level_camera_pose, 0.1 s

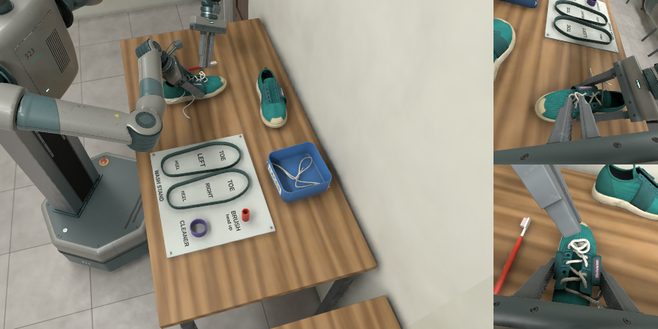R -185 1079 1106, 54 81 20, 34 1 -94, 79. L -151 996 1139, -12 77 -62, -86 -39 -32, 13. Base. Camera 1114, 1 83 56, 100 -1 0
R454770526554581520534501406079 L462749535488577438414461468013 B500500500

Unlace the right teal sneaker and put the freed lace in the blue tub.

R454770527554582520535500406070 L457749534486577438414459468013
